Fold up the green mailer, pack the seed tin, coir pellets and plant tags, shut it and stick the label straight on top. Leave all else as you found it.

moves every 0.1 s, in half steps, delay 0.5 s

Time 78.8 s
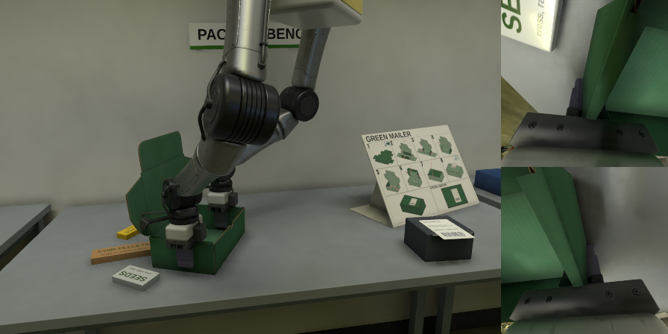C514 R477608506500600500527500596009e539520540 L460608447500600500527500596010e497512393

hold
hold
hold
R499504498 L498500501500500500540
R501506497 L498500501500500500540
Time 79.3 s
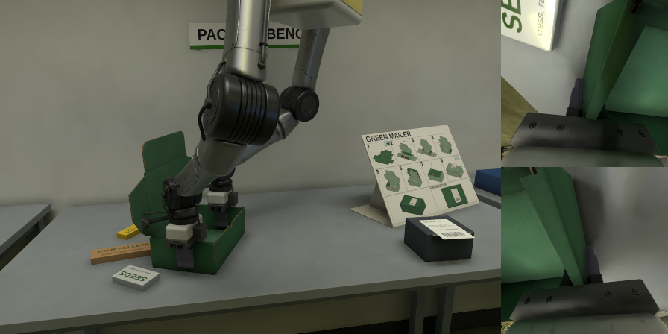C514 R477607506500600501527500596009e539520540 L460608447500600500527500596010e497512393

L498500501500500500540
L500500500500500500540
L499502498500500500540
L499494498500500500540
L499462498500500500540
L500424500500500500540
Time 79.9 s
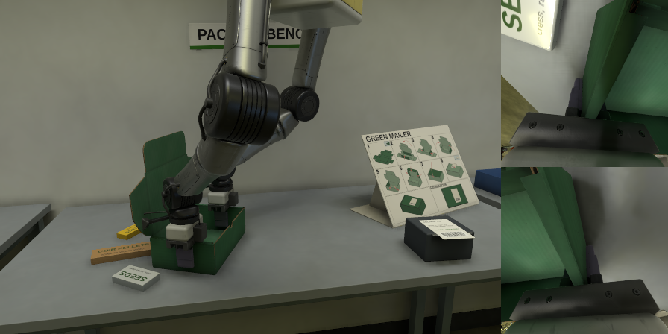C514 R477607506500600501527499596009e539520540 L460608447500600500527500596016e497512393

L503392505500500500534
L514384518
L534408552
R503506501 L552446583
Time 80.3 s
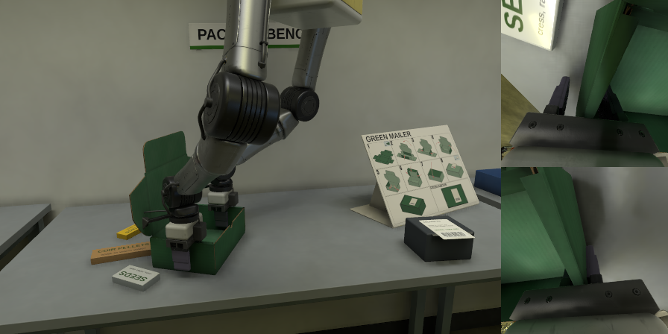C514 R477607506500600501527499596009e539520540 L460604448500600500527500596056e497511391

R515506521 L561482597
R530506545 L553500585
R548506576500500500500 L532504553
R557506592
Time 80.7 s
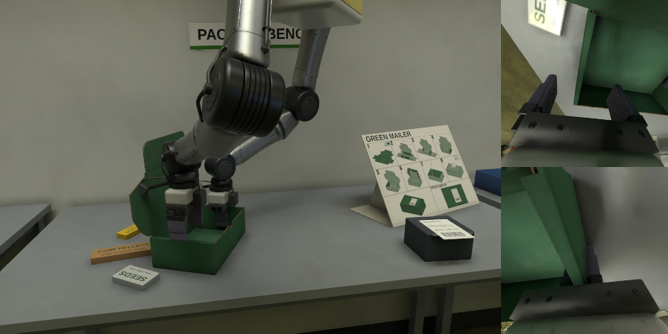C514 R477607506500600501527499596009e539520540 L462585450500600500527500596088e498507384

R551506582 L502502499
R537506559
R522506534
hold
